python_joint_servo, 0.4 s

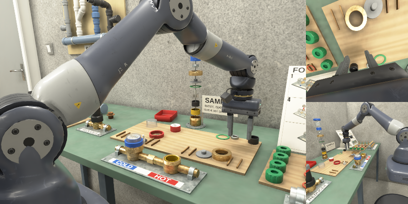R joints 19 61 50 0 70 -19, 631 -199 57, -2 0 -100, 0 100 0, 49. Torso joints 466. Base. Camera -89 -372 340, 79 57 -23, 58 -81 -4
arm.servo_j([0.336, 1.058, 0.868, -0.003, 1.230, -0.330])
arm.gripper.move(0.049)
torso.move(0.466)
base.move(0.000, 0.000, 0.000)

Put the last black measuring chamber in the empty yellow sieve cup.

arm.servo_j([0.350, 1.287, 0.418, -0.004, 1.441, -0.343])
